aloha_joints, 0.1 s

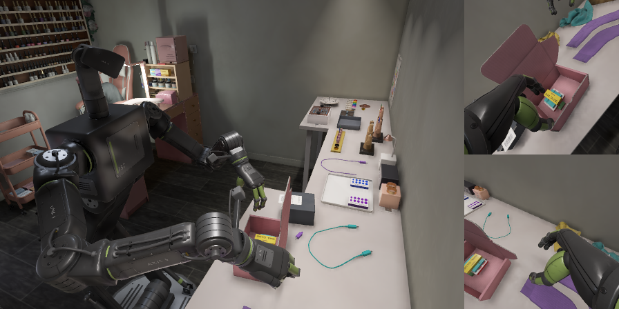R joints 73 44 -58 70 84 -65 27, 635 -240 241, -10 47 -88, 99 5 -9, 61, tips 15 8 124, 24 82 125, 6 86 125, -10 40 66, -21 39 60. L joints 41 18 -31 109 36 -91 19, 506 59 177, -1 -10 -99, -88 47 -4, 61, tips 15 -8 124, 24 -82 125, 6 -86 125, -10 -40 66, -21 -39 60. Torso joints 451. Base. Camera 713 -700 774, -29 84 -46, 95 30 -5
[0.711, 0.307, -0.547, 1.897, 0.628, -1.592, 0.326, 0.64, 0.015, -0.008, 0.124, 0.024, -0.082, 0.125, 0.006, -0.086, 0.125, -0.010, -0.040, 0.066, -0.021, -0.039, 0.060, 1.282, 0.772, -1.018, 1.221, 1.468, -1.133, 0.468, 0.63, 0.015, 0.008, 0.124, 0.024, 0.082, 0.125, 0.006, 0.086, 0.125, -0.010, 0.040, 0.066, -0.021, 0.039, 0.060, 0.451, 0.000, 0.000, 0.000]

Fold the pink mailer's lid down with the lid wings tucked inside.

[0.746, 0.324, -0.463, 1.842, 0.685, -1.605, 0.345, 0.43, 0.015, -0.019, 0.124, 0.024, -0.070, 0.125, 0.006, -0.074, 0.125, -0.010, -0.040, 0.067, -0.021, -0.039, 0.060, 1.275, 0.761, -1.025, 1.255, 1.443, -1.122, 0.516, 0.43, 0.015, 0.020, 0.124, 0.024, 0.070, 0.125, 0.006, 0.074, 0.125, -0.010, 0.040, 0.067, -0.021, 0.039, 0.060, 0.451, 0.000, 0.000, 0.000]
